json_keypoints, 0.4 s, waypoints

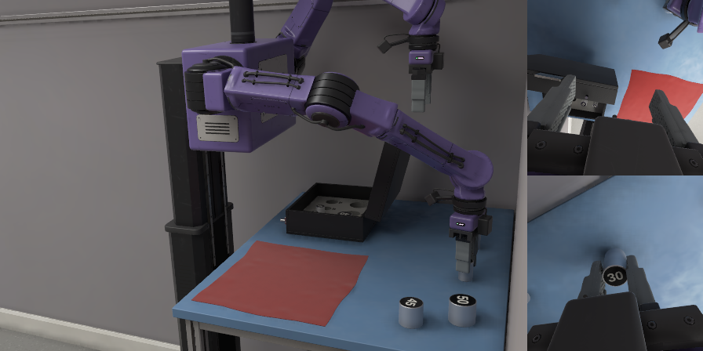R 615 -146 39, 0 0 -100, -26 -96 0, 29. L 492 2 364, 0 0 -100, 0 -100 0, 94. Base. Camera 667 -1396 608, -37 89 -28, 93 37 -5
{"right": {"points": [614.7, -146.4, 158.7, 621.5, -122.3, 38.8, 608.6, -169.8, 38.6]}, "left": {"points": [492.2, 2.1, 483.6, 492.2, -54.9, 363.6, 492.2, 59.1, 363.6]}, "base": [0.0, 0.0, 0.000]}

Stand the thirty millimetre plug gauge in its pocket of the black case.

{"right": {"points": [605.0, -147.4, 172.5, 608.0, -137.4, 52.5, 602.8, -156.7, 52.5]}, "left": {"points": [492.2, 2.2, 483.6, 492.1, -54.8, 363.6, 492.2, 59.2, 363.6]}}
